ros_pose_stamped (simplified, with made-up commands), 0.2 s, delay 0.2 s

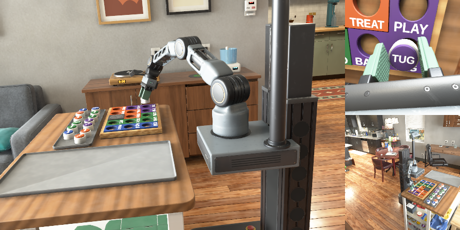R 394 -525 888, 41 11 -91, 25 -97 0, 45. Base. Camera 367 1188 1291, -7 -95 -29, -99 9 -7
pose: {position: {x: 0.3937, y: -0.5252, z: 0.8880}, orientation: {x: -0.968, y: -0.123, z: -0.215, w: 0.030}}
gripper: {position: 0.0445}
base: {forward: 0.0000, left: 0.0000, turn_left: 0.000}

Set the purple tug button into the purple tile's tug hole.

pose: {position: {x: 0.3892, y: -0.5307, z: 0.8877}, orientation: {x: -0.969, y: -0.123, z: -0.214, w: 0.028}}
gripper: {position: 0.0348}
